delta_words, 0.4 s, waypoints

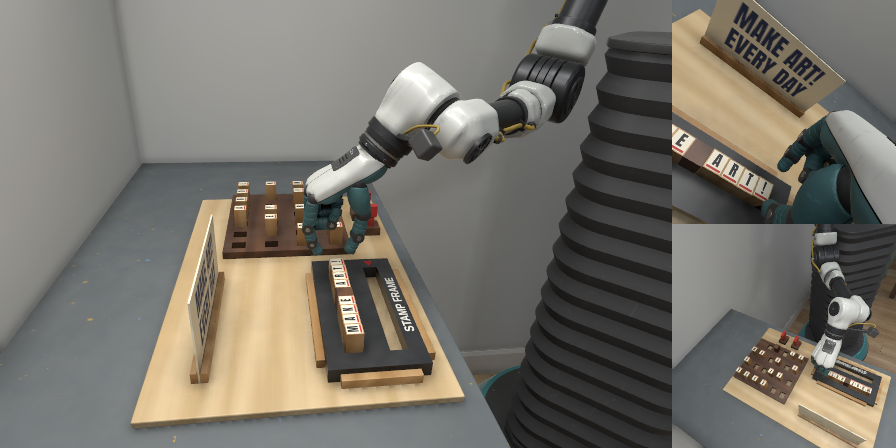R 6 312 556, 0 100 0, -99 0 -11, 17, tips 15 24 124, 15 69 126, 7 44 73, -10 40 64, -22 39 59. Base. Camera 387, 1 45 89, 100 -3 0

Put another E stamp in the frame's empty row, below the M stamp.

R left 98 up 5 away 125 tipaway 0 close 1t500500500i500499500m500499501r500500501l500500500 B500500500
